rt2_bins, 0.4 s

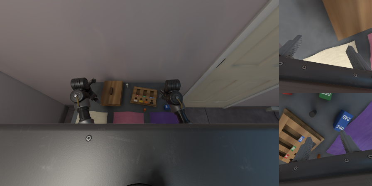R 421 -193 909, 0 0 -100, -69 -72 0, 67. L 429 355 910, 0 0 -100, -63 -78 0, 110. Base. Head 0 63. Camera 113 0 1621, 45 0 -89, 0 -100 0

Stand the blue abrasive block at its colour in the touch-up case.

0 117 114 122 128 128 74 120 128 128 128 128 128 128 0 128 128 128 128 128
